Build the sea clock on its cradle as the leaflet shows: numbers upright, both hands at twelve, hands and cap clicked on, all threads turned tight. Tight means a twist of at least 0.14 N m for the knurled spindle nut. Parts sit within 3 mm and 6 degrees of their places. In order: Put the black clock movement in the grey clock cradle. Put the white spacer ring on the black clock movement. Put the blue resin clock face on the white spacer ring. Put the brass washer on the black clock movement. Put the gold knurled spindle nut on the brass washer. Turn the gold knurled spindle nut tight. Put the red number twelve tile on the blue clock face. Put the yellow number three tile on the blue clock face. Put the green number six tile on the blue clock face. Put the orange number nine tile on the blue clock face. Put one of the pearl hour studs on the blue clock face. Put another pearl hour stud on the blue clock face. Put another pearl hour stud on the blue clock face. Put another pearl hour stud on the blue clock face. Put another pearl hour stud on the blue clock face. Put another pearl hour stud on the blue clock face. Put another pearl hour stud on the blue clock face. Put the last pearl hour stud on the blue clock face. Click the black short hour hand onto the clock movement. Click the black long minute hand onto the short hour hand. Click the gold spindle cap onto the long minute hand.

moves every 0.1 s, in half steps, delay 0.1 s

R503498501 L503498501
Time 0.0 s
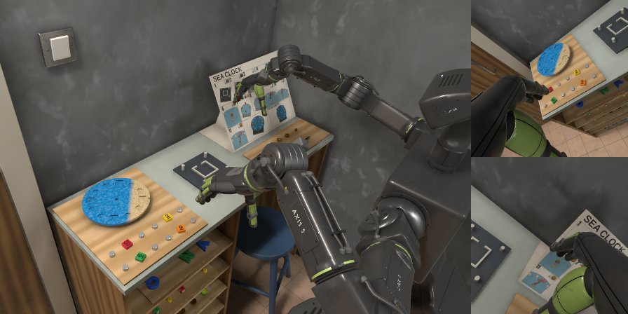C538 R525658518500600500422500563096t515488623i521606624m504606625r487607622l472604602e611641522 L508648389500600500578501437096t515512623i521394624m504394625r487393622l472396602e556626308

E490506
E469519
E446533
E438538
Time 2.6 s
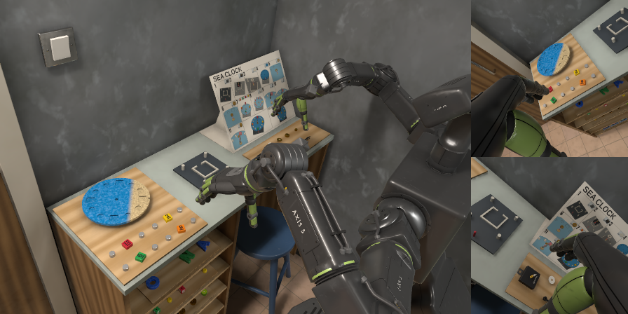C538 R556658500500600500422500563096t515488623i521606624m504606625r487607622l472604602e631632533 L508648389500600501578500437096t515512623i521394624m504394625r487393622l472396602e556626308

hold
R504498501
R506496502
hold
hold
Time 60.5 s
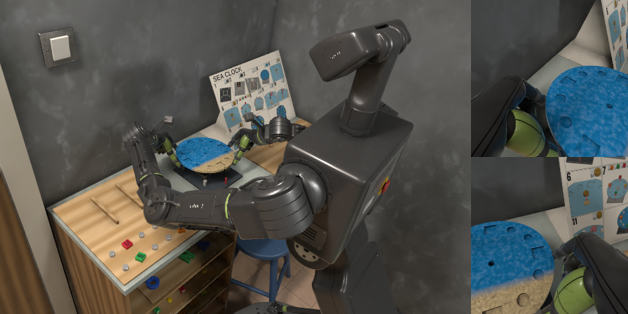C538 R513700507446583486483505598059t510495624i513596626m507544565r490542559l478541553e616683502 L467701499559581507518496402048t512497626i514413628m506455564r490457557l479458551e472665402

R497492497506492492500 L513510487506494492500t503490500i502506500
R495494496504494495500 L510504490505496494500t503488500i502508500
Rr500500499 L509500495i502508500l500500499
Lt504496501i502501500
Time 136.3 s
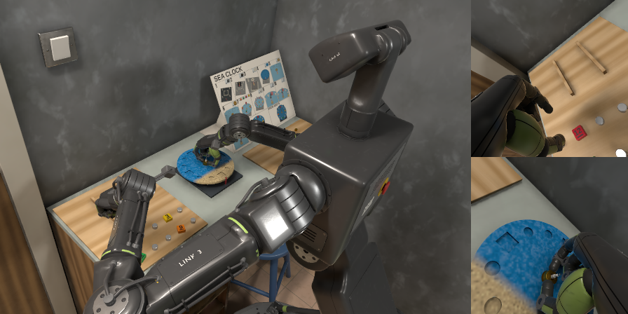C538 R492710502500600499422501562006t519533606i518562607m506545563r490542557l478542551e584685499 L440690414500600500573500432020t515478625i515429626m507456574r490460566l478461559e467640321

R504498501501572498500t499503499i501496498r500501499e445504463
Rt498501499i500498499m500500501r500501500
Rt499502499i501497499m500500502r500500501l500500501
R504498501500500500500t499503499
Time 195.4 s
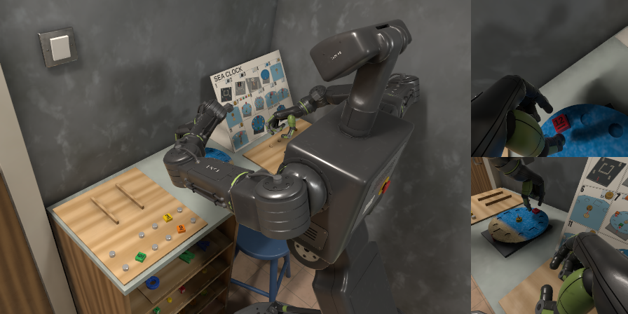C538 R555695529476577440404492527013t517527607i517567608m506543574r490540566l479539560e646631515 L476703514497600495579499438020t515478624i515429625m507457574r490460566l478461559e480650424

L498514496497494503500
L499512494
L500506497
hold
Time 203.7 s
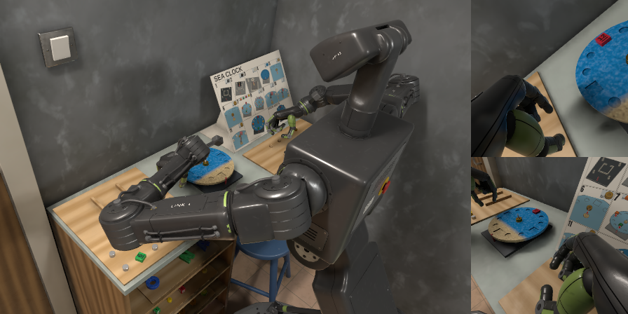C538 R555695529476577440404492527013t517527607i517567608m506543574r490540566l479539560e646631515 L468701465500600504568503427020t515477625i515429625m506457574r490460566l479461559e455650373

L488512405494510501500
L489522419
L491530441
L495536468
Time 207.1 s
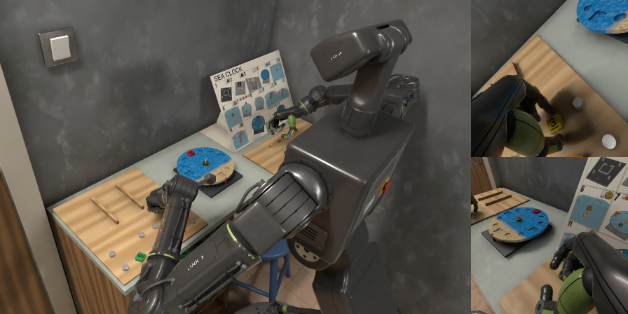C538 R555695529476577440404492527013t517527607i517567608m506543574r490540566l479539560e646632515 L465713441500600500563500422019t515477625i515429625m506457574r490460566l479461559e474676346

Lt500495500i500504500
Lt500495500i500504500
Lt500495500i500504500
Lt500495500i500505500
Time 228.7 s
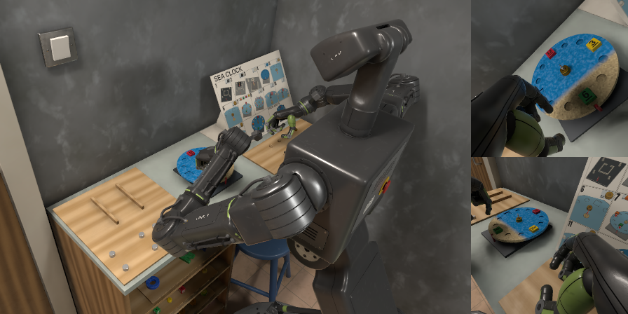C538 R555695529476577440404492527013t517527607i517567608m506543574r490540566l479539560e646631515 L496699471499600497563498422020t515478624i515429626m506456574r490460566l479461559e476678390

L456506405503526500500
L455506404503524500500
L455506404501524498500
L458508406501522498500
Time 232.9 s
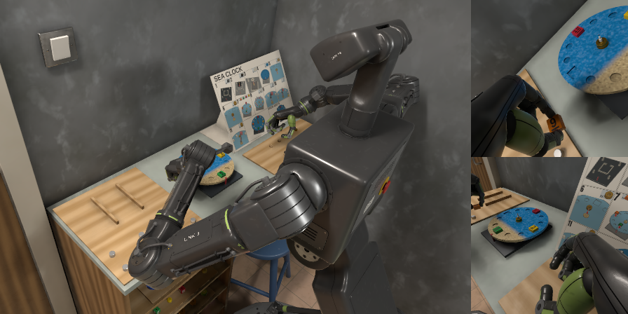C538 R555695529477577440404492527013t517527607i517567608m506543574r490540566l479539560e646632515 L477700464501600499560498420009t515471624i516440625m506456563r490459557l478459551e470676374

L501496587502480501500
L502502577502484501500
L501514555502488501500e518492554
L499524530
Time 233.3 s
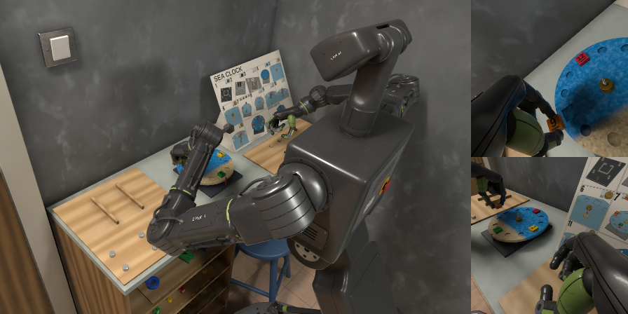C538 R555695529476577440404492527013t517527607i517567608m506543574r490540566l479539560e646632515 L477700483501600499571499430009t516471624i516439625m506455562r490458556l478458551e476675394

L500524510
L500512500
hold
hold
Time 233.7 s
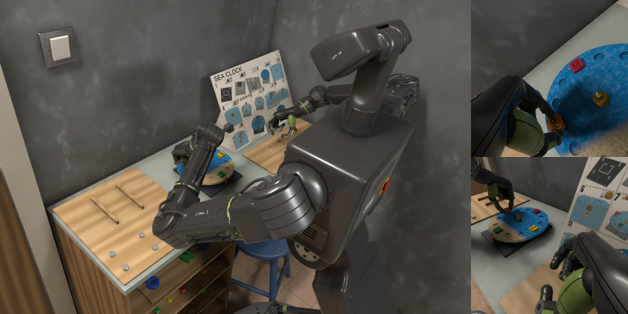C538 R555695529476577440404492527013t517527607i517567608m506543574r490540566l479539560e646631515 L477705487500600499573499432009t516471624i516439625m506455562r490458556l478458551e477675398

L497500497496498499500
L497504497491496498500
L498504499494496498500
L498504499
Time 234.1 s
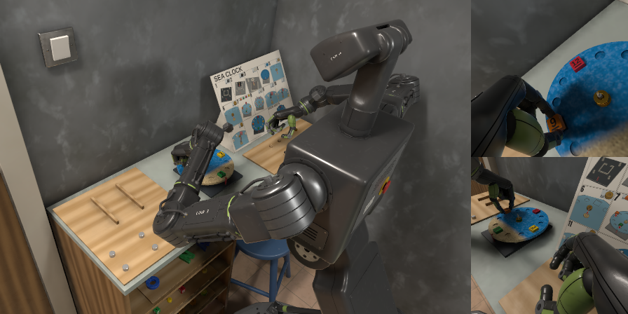C538 R555695529476577440404492527013t517527607i517567608m506543574r490540566l479539560e646632515 L477705487501600496574497433009t516471624i516439625m506455562r490458556l478458551e478675399

L500504497
L500504497
hold
hold
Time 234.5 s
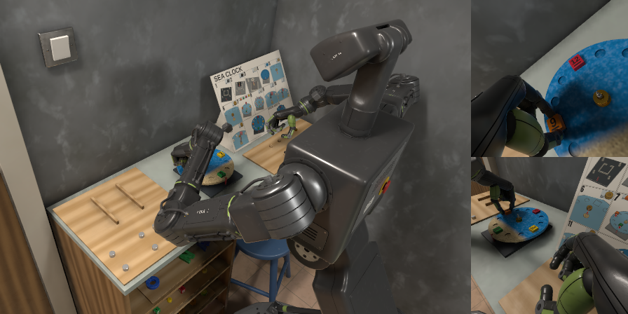C538 R555695529476577440404492527013t517527607i517567608m506543574r490540566l479539560e646632515 L477706488501600496575496434009t516471624i516440625m506455562r490458556l478458551e478675399

hold
L501502496
L501500496498498499500
L501502496
hold
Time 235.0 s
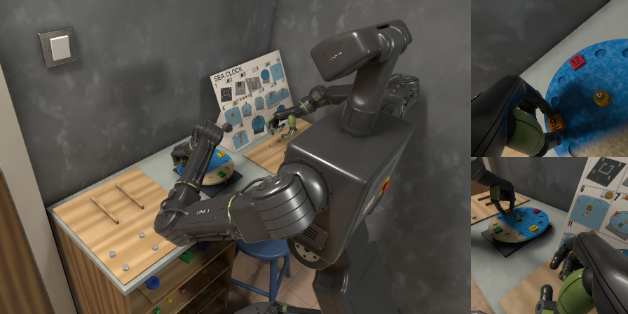C538 R555695529476577440404492527013t517527607i517567608m506543574r490540566l479539560e646632515 L477706487502600495575496434009t516471624i516439625m506455562r490458556l478458551e478675399

hold
L501502496497502500500
L504502495
hold
L501504496
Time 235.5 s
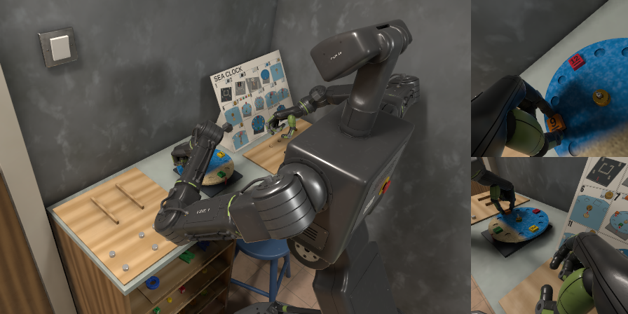C538 R555695529476577440404492527013t517527607i517567608m506543574r490540566l479539560e646632515 L477706487501600494575495434009t516471624i516439625m506455562r490458556l478458551e478675400

L501504496
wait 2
Lt501493498i501506498
Lt500499500i500500501
Lt500502500i500498500
Lt500504500i500496500
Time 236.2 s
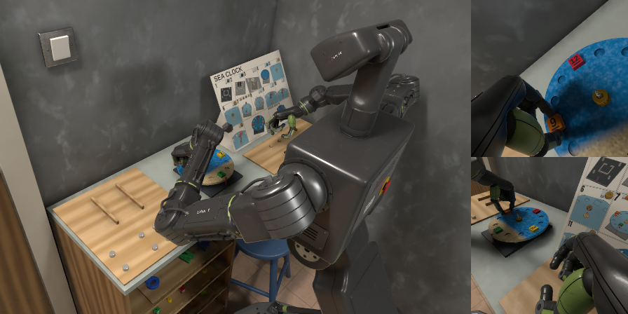C538 R555695529476577440404492527013t517527607i517567608m506543574r490540566l479539560e646632515 L477706487501600494575495434009t516471624i516439625m506455562r490458556l478458551e478675400

Li500495500
hold
Lt500499500
Li499494501
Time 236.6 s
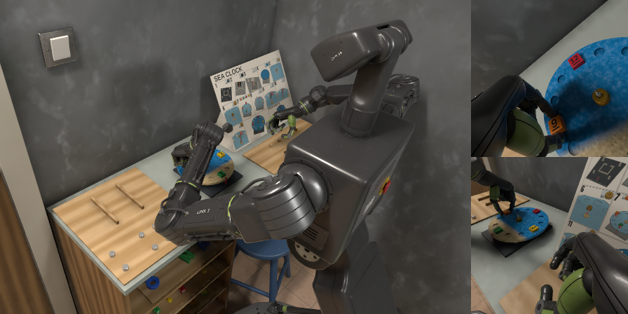C538 R555695529476577440404492527013t517527607i517567608m506543574r490540566l479539560e646632515 L477706487501600494575495434014t516476624i516438625m506455562r490458556l478458551e478675400

hold
L500502497i499493501
L500490497500502500500i499493501
L498470496i499493501
L496458479502508501500m500501502r500501502l500501501
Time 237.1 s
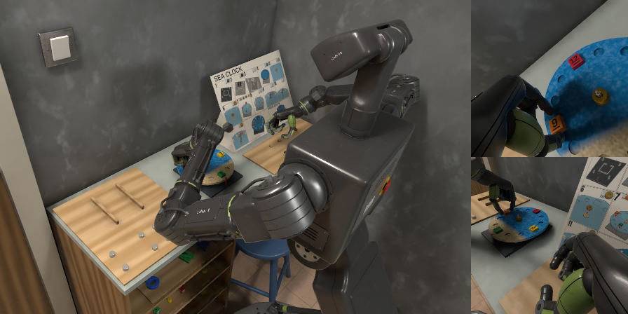C538 R555695529476577440404492527013t517527607i517567608m506543574r490540566l479539560e646632515 L477705487501600494574495433016t516474624i515432626m506455562r490458556l478458551e478674400

L496462448503520500500i500501500m500501507r500500504l501502503
L494480422504530498500m500502507r500501503l501502505
L491496407506534499500t499500500m500501507r500501506l500500504
L492506400506534499500m500501504l500500502e468498381
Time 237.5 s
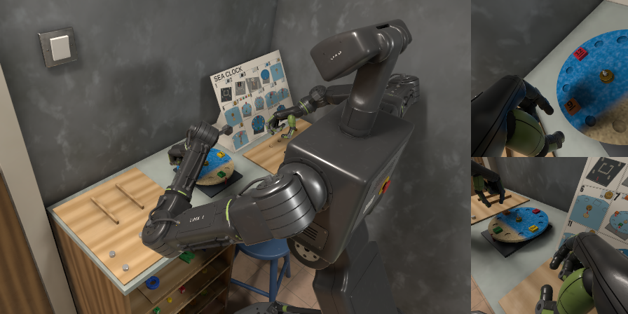C538 R555695529476577440404492527013t517527607i517567608m506543574r490540566l479539560e646631515 L476699476500600496562497422015t516474624i515431626m507457569r490459560l479460555e473674390

L493510401503534500500m500500502r500501504l500500502
L494516410503530500500m500500502r500500502
L495526424504524498500r500500502l500500502
L496534445501516498500m500499502
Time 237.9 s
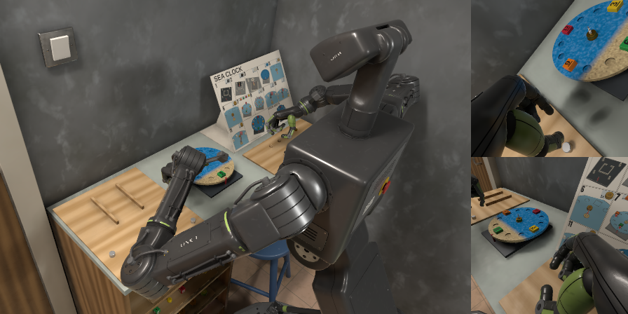C538 R555695529476577440404492527013t517527607i517567608m506543574r490540566l479539560e646632515 L474703456500600499542500409015t515474624i515432626m507457572r490460565l478460557e467673363

L497538469
L499530489l501500501
L501514496
L500502497
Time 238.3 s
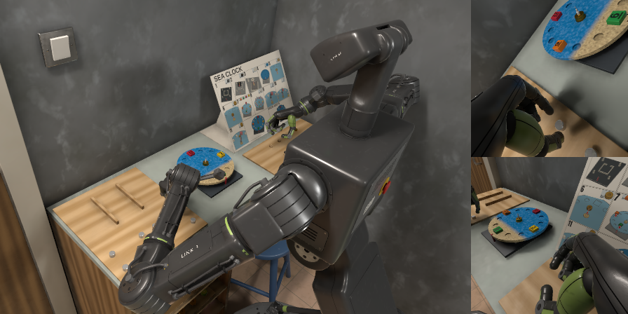C538 R555695529476577440404492527013t517527607i517567608m506543574r490540566l479539560e646632515 L473710450500600500538500407015t515474624i515432626m507457574r490460566l479460559e469673353

Ll500501501
hold
hold
L500478500501502498500t500503500i500498500
L502458504501506498500
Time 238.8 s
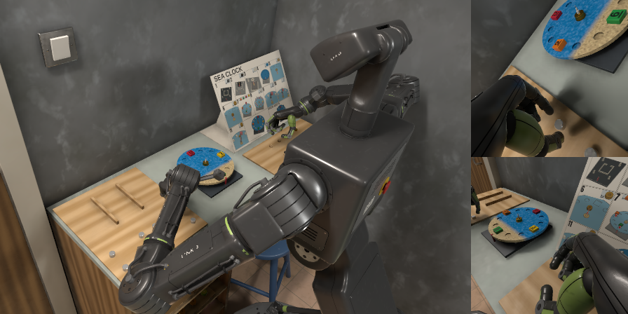C538 R555695529476577440404492527013t517527607i517567608m506543574r490540566l479539560e646632515 L473709450500600499538499407015t515474624i515432626m507457574r490460566l479461560e469673352

L503456513498518499500
L502464523500530497500
L502476530500536497500
L504484537501536496500
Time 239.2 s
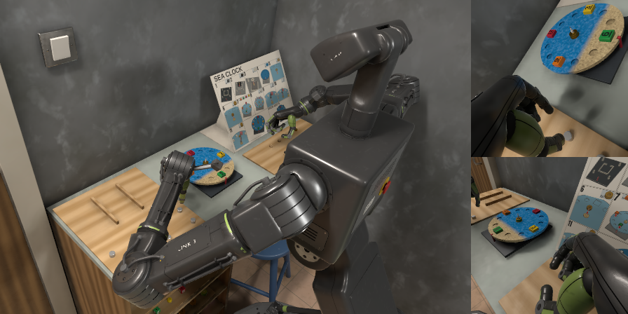C538 R555695529476577440404492527013t517527607i517567608m506543574r490540566l479539560e646632515 L474701454502600499522499403019t515477624i515430626m507456574r490460566l479461560e465669356

L504488539499536494500
L504488539501536496500
L504490539500534497500
L504490539500534497500
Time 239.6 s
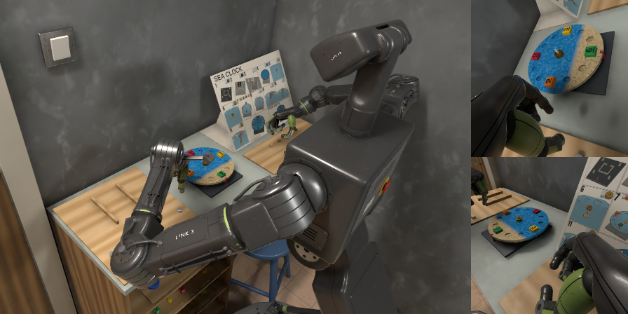C538 R555695529476577440404492527013t517527607i517567608m506543574r490540566l479539560e646632515 L475699463505600498495498400019t515477624i515430626m507456574r490460566l479461560e462666365

L504490539501536496500
L504490539501536496500
L504490539501536496500
L504490539500536497500
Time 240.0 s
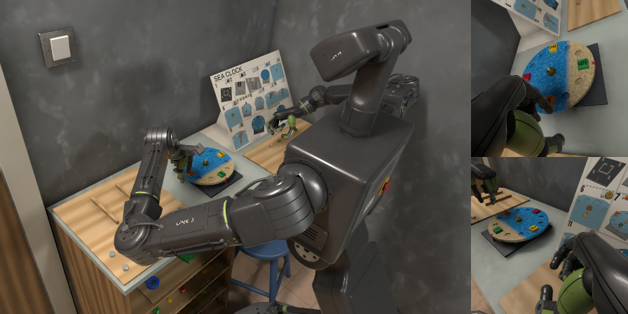C538 R555695529476577440404492527013t517527607i517567608m506543574r490540566l479539560e646632515 L476697472507600496468498405019t515477624i515430626m507456574r490460566l479461560e462664377

L504490539500534497500
L504490539500534497500
L504496539501536496500
L504504537501534496500
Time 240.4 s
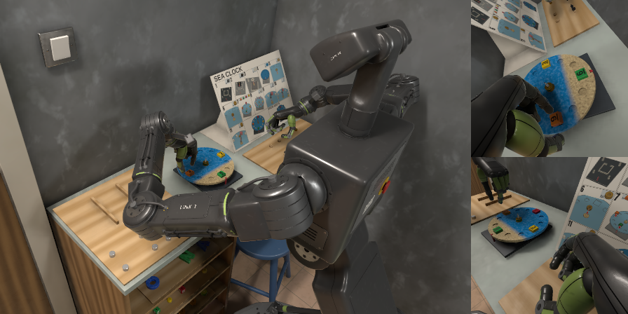C538 R555695529476577440404492527013t517527607i517567608m506543574r490540566l479539560e646632515 L476696481508599493447499415019t515477624i515430626m507456574r490460566l479461560e463660391

L503520525501520498500
L501530514500508500500
L502522504
hold
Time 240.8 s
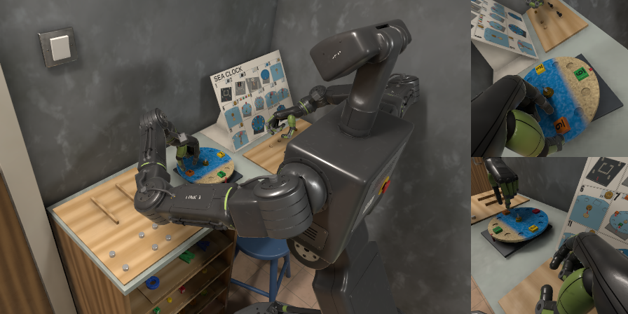C538 R555695529476577440404492527013t517527607i517567608m506543574r490540566l479539560e646631515 L477701487509599492434500425019t515477624i515430626m507456574r490460566l479461560e467659401

L500498497
hold
L500500497
L501510498502498501500
L504522501503496503500
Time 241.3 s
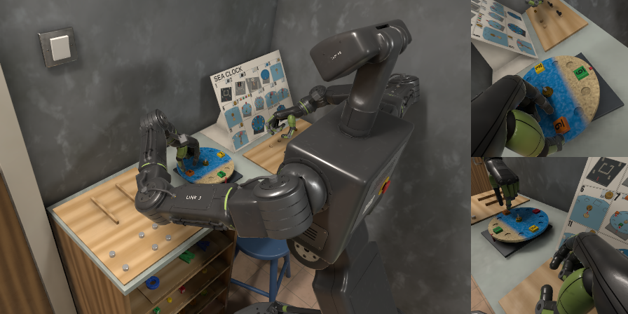C538 R555695529476577440404492527013t517527607i517567608m506543574r490540566l479539560e646631515 L477701487509599492434500425019t515477624i515430626m507456574r490460566l479461560e468659402

L503526500
L503522497502500501500
L503512497
hold
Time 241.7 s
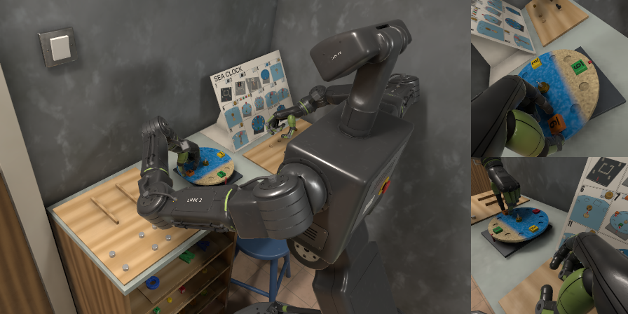C538 R555695529476577440404492527013t517527607i517567608m506543574r490540566l479539560e646631515 L478707488508599493435500424019t515477624i515430626m507456574r490460566l479461560e469662401

L500500497i500499500
hold
Lt500495500i500505500
hold
Lt500495500i500505500
Lt500501500i500506500
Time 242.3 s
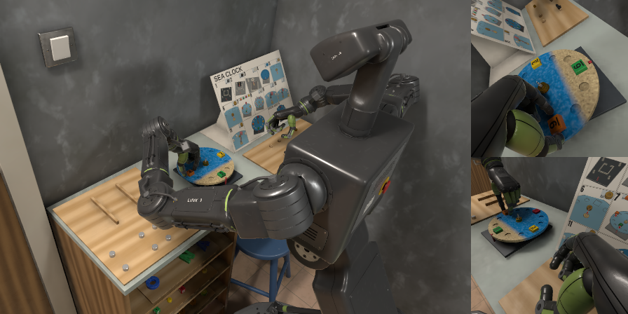C538 R555695529476577440404492527013t517527607i517567608m506543574r490540566l479539560e646631515 L478707488508599494435500424016t515476625i515433626m507456574r490460566l479461560e469662401

Lt500501500i500506500
Li500506500
Li501507500
Li501507500
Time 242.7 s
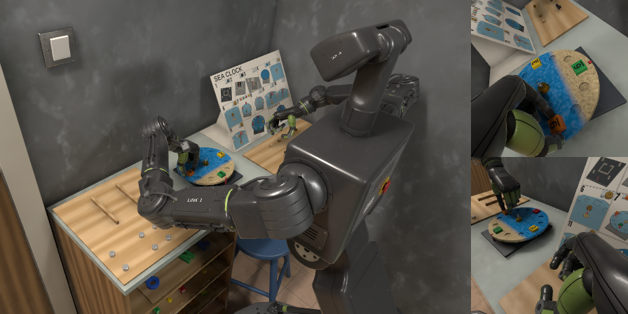C538 R555695529476577440404492527013t517527607i517567608m506543574r490540566l479539560e646632515 L478706488508599494435500424014t515476625i515438626m507456574r490460566l479461560e469662401

hold
Lt500493499i501507497l500500499
Lt501488497i502511495m500500497r500500497l501500498
Lt501485496i502514494l501500497
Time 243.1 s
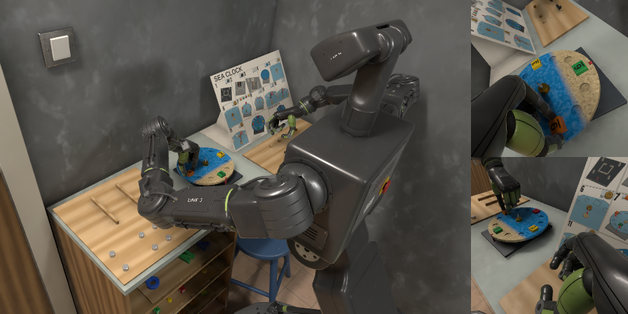C538 R555695529476577440404492527013t517527607i517567608m506543574r490540566l479539560e646632515 L478706488508599494435500424012t515476625i516442627m507456574r490460566l478461560e469662401

Lm500500497r500500497
Lt501487497m500500497r500500497l501500497
Lm500500497r500500497
L499492494m500500497r500500497l501499498
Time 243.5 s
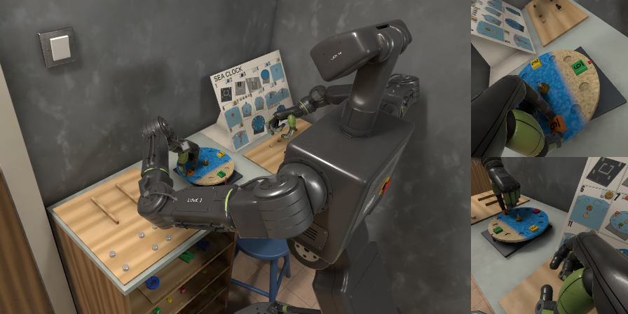C538 R555695529476577440404492527013t517527607i517567608m506543574r490540566l479539560e646631515 L478707488508599494435500424010t515474624i516442626m507456570r490460562l479461556e469662401

L499486494502500504500m500500497r500500497l500500498
L501480496510500510500
L504478495514500517500m500500497r500499498l500500498e485496475
L504482495514500517500
